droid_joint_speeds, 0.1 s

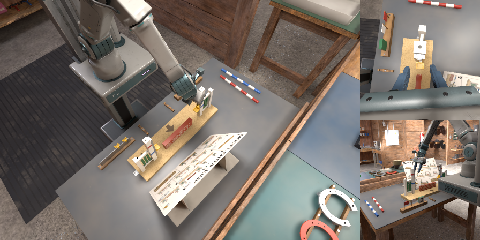R joints 1 32 11 117 -144 -35 58, 500 161 981, -5 43 -90, 99 17 3, 44. Torso joints 610. Base. Camera 813 -242 1686, -36 34 -87, 73 69 -3

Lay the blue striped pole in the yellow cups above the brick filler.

[-0.83, -0.25, -0.57, -0.27, -0.35, -0.40, 0.19, 0.60, -0.001, 0.000, 0.000, 0.00]
